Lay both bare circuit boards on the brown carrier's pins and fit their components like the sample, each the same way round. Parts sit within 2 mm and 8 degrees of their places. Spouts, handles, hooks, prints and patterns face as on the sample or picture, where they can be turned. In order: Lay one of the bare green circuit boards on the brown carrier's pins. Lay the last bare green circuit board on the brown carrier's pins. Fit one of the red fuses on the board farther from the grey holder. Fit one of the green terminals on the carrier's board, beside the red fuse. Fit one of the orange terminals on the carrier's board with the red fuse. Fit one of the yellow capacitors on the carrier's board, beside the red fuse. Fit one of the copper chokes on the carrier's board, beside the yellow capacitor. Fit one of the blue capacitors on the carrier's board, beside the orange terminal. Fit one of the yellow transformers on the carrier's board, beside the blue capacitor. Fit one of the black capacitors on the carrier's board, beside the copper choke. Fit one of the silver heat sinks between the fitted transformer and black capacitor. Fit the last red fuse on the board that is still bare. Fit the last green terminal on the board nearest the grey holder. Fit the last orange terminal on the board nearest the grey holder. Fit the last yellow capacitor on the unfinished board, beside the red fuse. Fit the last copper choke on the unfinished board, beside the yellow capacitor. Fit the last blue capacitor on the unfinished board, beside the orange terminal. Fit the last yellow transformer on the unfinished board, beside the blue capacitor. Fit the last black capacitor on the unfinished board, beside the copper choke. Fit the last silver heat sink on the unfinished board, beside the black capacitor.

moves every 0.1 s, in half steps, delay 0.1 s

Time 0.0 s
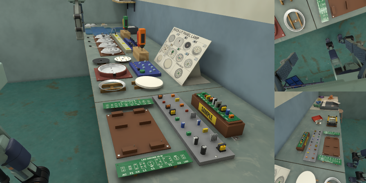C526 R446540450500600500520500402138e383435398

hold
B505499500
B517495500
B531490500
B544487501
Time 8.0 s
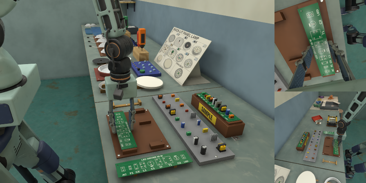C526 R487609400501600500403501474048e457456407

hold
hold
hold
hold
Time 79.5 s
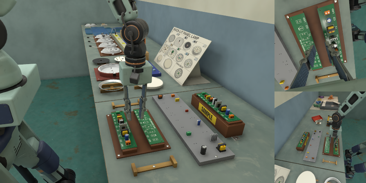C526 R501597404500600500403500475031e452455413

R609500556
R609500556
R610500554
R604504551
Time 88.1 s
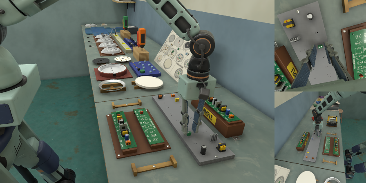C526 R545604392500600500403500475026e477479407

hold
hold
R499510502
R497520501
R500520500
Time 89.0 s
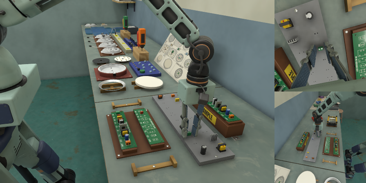C526 R545608392500600500403500475026e478482406

R500500500500500500481
hold
hold
hold
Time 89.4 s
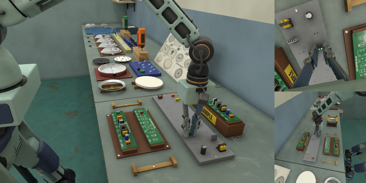C526 R545608392500600500403500475014e478482406

hold
hold
hold
R500486500
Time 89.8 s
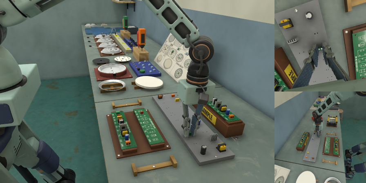C526 R545608392500600500403500475013e478482406

R497470503
R480454517
R457448538
R433458560499500502500
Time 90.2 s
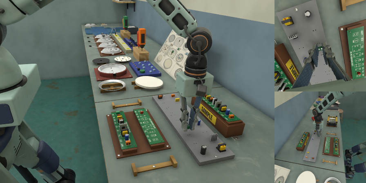C526 R542600394501600500403501475013e475477407

R412472578
R405488585
R405496585
R406506582
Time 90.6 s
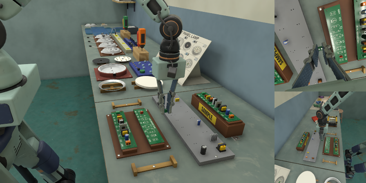C526 R523595411501600500403501475013e461465416

R411514579e447482542
R429526565
R450534546
R473534523
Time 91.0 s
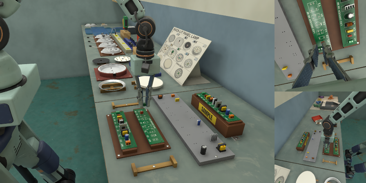C526 R505599426500600500403500475013e450461425

R490526509
R499514502
R502504501
hold
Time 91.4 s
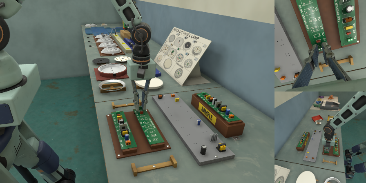C526 R503604428500600500403500475013e451463427

hold
R500502500
R501506498
R501512498
R500516500
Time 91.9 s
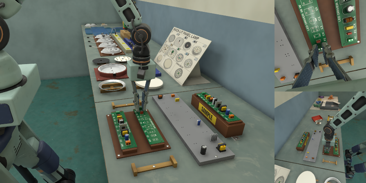C526 R503605428500600500403500475013e451463427

hold
hold
R500502500
hold
R500502500500500500513
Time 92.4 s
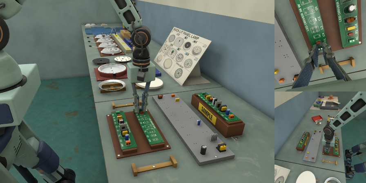C526 R503606428500600500403500475013e452464427

hold
hold
hold
R502500501
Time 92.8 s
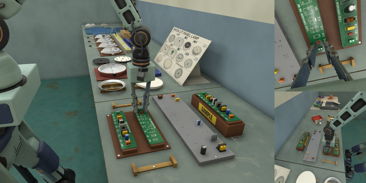C526 R503606428500600500403500475026e452464427

R502490501
R505476504
R517464516
R538462534
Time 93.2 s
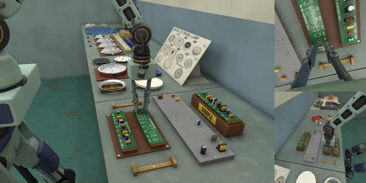C526 R504603429500600500403500475026e451463427

R561472555
R580484573
R590494580
R591500583
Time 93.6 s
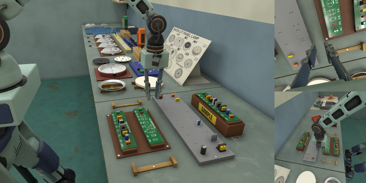C526 R518597442499600500403499475026e452468431

R588504579
R581508574
R568518560
R549526543
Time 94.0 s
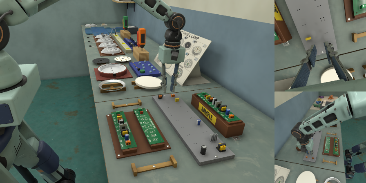C526 R536598459499600499403499475026e461485436

R528528525
R512522512
R504512502
hold
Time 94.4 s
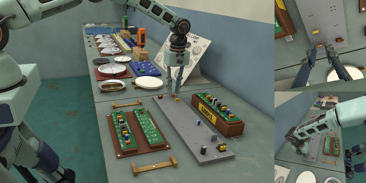C526 R541604464499600500403499475026e467496437

R500500500
hold
R500502500
R502510496
R502518494
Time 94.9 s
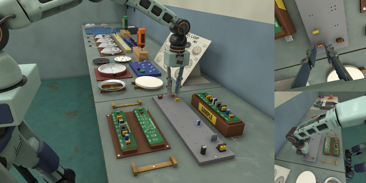C526 R541604464500600500403500475026e467496437

R502520496
R503514499
R500508500
hold
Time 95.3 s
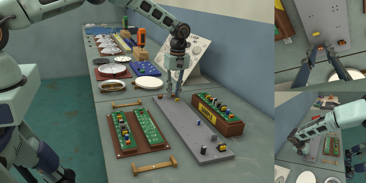C526 R542607463500600500403500475026e468498437

hold
R500500500500500500481
hold
hold
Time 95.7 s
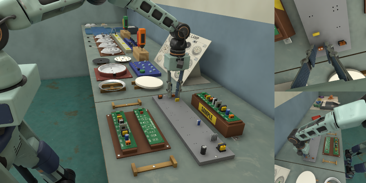C526 R542608463500600500403500475026e468498437

hold
hold
hold
hold
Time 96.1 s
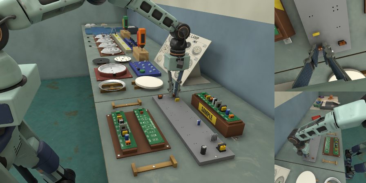C526 R542608463500600500403500475013e468498437

hold
R500486500
R497470497500498500500
R492456479500492500500
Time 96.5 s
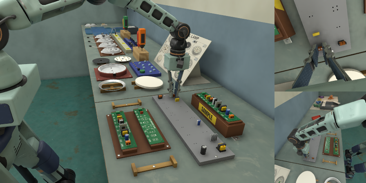C526 R542607463500600500403500475013e467497437

R485452459500484500500
R478460440500462500500
R475474431499438502500e487438468
R472486427499416502500
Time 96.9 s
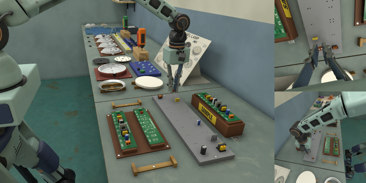C526 R539597455501600501408501460013e464485433

R473492425499402502500
R471496425499394502500
R474498424500390500500
R474500424500390500500
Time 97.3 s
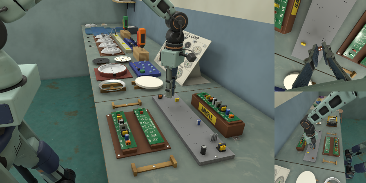C526 R533595438500600500455500411013e464473422

R472500423498390499500
R471500425498392499500
R473500425499392502500
R473500425499392502500
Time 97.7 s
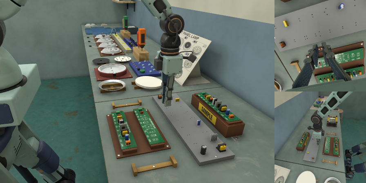C526 R527595422501600500536500407013e465464407

R473500425499392502500
R471500425500390500500
R473502425500394500500
R474508424499406502500
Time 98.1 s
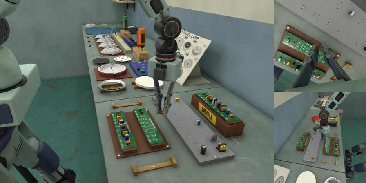C526 R521595405501600500592500462013e465459390

R473514425499422502500
R476524435500446500500
R481532448500468500500
R489534469498486499500
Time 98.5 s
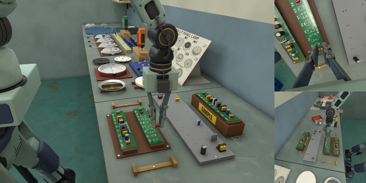C526 R516598389500600501598499519013e464457376

R496528489
R498512499
R500504500500500500500
hold
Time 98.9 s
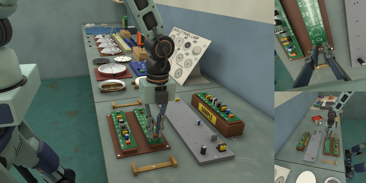C526 R514604385501600500597499525013e467460374

hold
R502502501
R502506501
R503512499
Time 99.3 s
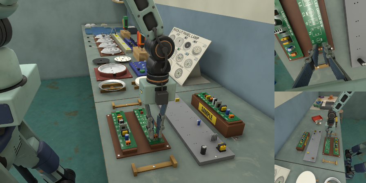C526 R515604385501600500597499525013e467460374

R501514498
R500510500
hold
hold
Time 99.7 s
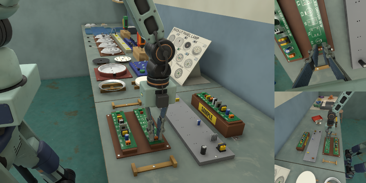C526 R515606385501600500597499525013e468462374

R498502499500500500516
hold
R500502500
hold
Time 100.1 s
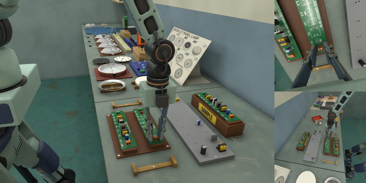C526 R515606385501600500597499525028e468462374

hold
hold
R497496501
R497484501
R504472511
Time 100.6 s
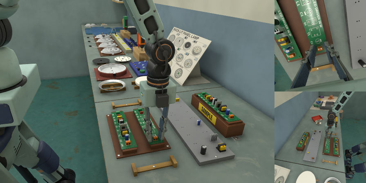C526 R515606385501600500597499525029e468461374

R512462527
R525466552e494492534
R538476579
R546486600
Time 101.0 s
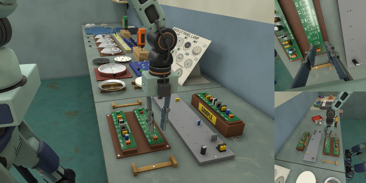C526 R517599391501600500597499525029e465458377

R548494606
R548500606
R548500606
R548500606
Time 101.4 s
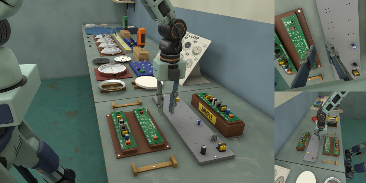C526 R527597414500600500597500525029e470464390

R549500608
R548502606
R545506598
R538512584
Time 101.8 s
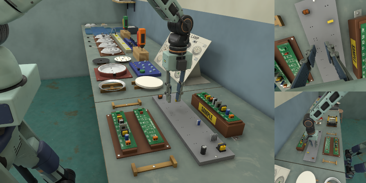C526 R538597437500600500597500525029e475475402

R531520565
R519524541
R509522519
R504516506
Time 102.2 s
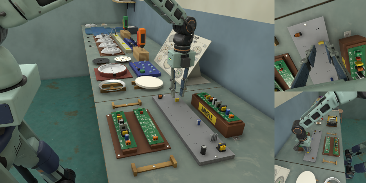C526 R544601452500600500597500525029e479487411

hold
hold
hold
hold
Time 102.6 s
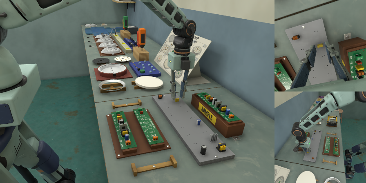C526 R544603452500600500597500525029e480489411

R500512500
R498522499
R498524499
R500516500
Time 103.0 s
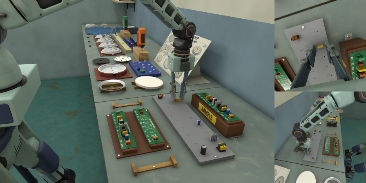C526 R544606452501600500597499525029e480490411

R502508501
hold
hold
R498502499500500500480
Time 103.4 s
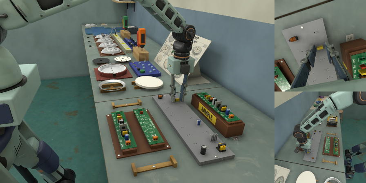C526 R544608452501600500597499525030e481491412

hold
hold
R502500501
hold
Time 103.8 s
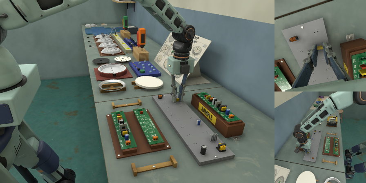C526 R544608452500600500597500525017e480491412

hold
R500500500500500500492
hold
hold
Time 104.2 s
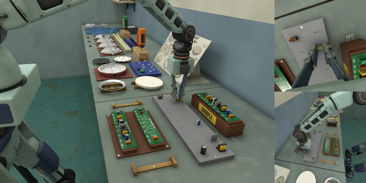C526 R544608452500600500597499525016e480491412

hold
hold
R500486500
R496470498
R480456485
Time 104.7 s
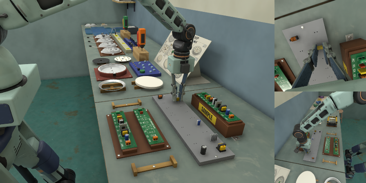C526 R544606452501600500597499525016e480491412

R461450468
R437456449
R416470431
R407486423
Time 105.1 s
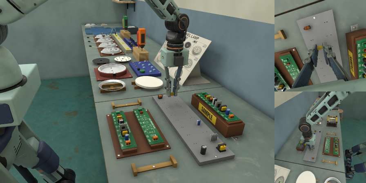C526 R534596444501600501597498525016e475476406

R403496421
R406508425
R414516431
R430526444
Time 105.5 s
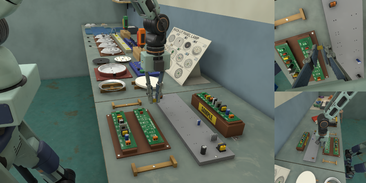C526 R514596427501600501597498525016e465460397

R453534462
R476534481
R492526492
R498514499
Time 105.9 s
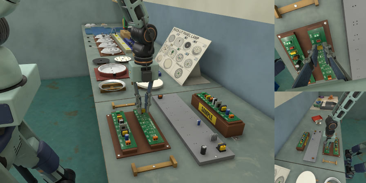C526 R505603420501600500597499525016e463458395

hold
hold
hold
R500502500
R500506500
